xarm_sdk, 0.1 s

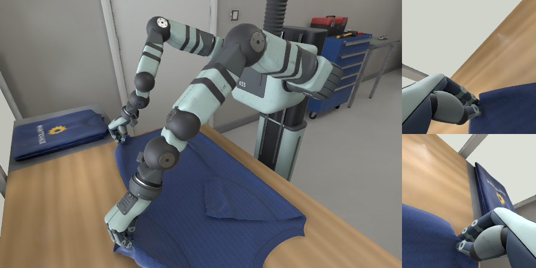R 574 -234 36, 2 0 -100, 80 -60 2, 0, tips 12 29 105, 18 41 105, 4 41 107, -10 38 102. L 684 219 83, 3 0 -100, -99 -16 -3, 0, tips 13 -31 105, 18 -42 105, 4 -39 106, -11 -38 102. Base. Camera 712 550 517, -47 -71 -52, -83 55 0
right.set_servo_cartesian([574.4, -234.1, 36.2, 179.1, -0.8, 53.1])
right.set_gripper_position(0)
right.move_thumb(11.6, 29.2, 104.7)
right.move_index(17.6, 41.4, 105.1)
right.move_middle(3.7, 40.6, 106.7)
right.move_ring(-10.3, 38.3, 102.1)
left.set_servo_cartesian([684.1, 219.1, 82.8, -178.3, -0.1, -81.0])
left.set_gripper_position(0)
left.move_thumb(13.4, -31.5, 105.0)
left.move_index(18.3, -41.6, 105.4)
left.move_middle(4.0, -38.5, 105.6)
left.move_ring(-10.5, -38.0, 102.2)
base.move(0.0, 0.0, 0.0)

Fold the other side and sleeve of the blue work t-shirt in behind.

right.set_servo_cartesian([570.5, -234.1, 40.8, 178.4, -1.0, 53.8])
right.move_thumb(17.6, 64.1, 86.0)
right.move_index(15.7, 23.1, 95.2)
right.move_middle(4.4, 28.0, 99.2)
right.move_ring(-10.3, 38.9, 102.1)
left.set_servo_cartesian([671.1, 219.6, 99.6, -177.7, -0.1, -81.5])
left.move_thumb(17.0, -66.2, 85.4)
left.move_index(14.9, -21.4, 93.9)
left.move_middle(4.8, -27.7, 98.3)
base.move(-0.2, 0.1, 0.0)
